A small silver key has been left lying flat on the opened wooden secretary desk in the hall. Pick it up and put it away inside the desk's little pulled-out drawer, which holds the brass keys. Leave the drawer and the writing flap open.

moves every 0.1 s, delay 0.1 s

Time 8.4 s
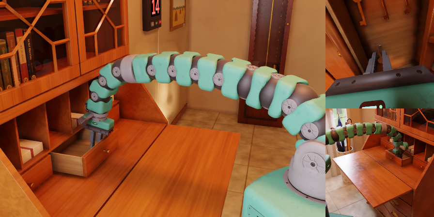C520 R432647535481598506407480530015e494560504

R509460498503500509500
R513454497502500507500
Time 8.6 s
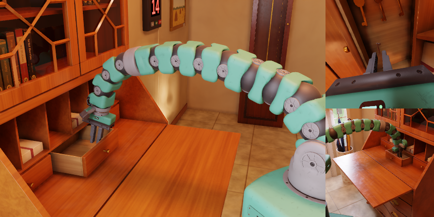C520 R434639535474596508408473529015e498549501

R519456494501500504519
R526460491501500502500
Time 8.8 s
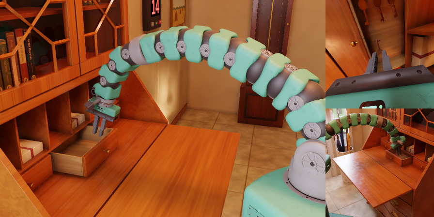C520 R438630534471595509409469529015e502539498

R534468488500500500540
R535476487499500499536
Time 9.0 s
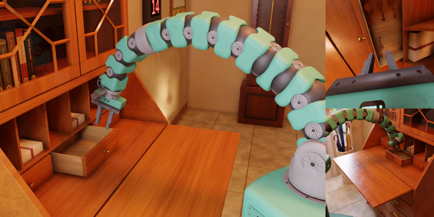C520 R445623532470595510410468529055e507529494

R529482489500500499515
R520489492
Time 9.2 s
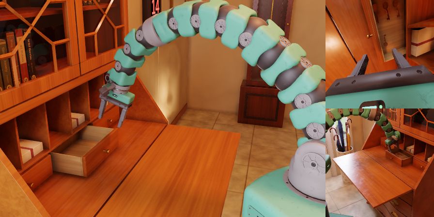C520 R451619530470595510410468529070e512523491

R513494495
R505498498
